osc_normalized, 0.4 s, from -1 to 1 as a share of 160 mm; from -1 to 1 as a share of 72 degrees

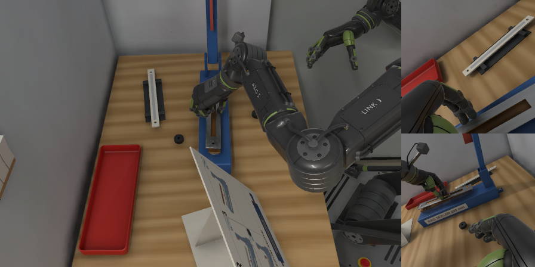R 275 78 132, -34 81 -47, 94 34 -10, 96, tips 15 -12 123, 21 106 124, 4 106 125, -13 107 122, -28 104 102. L 462 385 91, -1 -13 -99, -79 -61 9, 26, tips 15 -26 124, 24 -66 125, 7 -66 125, -10 -43 56, -22 -42 51. Base. Camera 25 915 839, 42 -47 -78, -78 -63 -5

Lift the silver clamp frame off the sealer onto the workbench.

[0.002, 0.002, -0.001, 0.000, 0.000, 0.000, -1.00, 0.000, 0.000, 0.000, 0.000, 0.000, 0.000, 0.000, 0.000, 0.000, 0.000, 0.000, 0.000, 0.000, 0.000, 0.000, -0.005, -0.007, 0.021, -0.003, 0.001, 0.008, 0.83, 0.000, 0.000, 0.000, 0.000, 0.000, 0.000, 0.000, 0.000, 0.000, 0.000, 0.000, 0.000, 0.000, 0.000, 0.000, 0.000, 0.000, 0.000]
